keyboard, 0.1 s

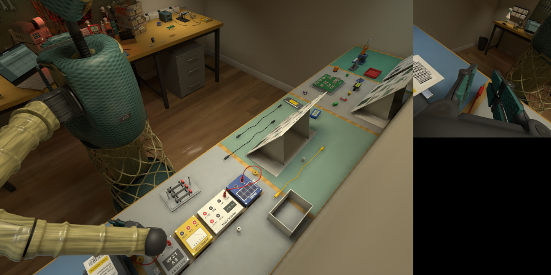R -393 821 296, -85 42 32, 35 0 94, 33. Base. Camera 893, -3 73 68, 100 3 0

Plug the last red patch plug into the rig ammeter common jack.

> a2 f6 w3
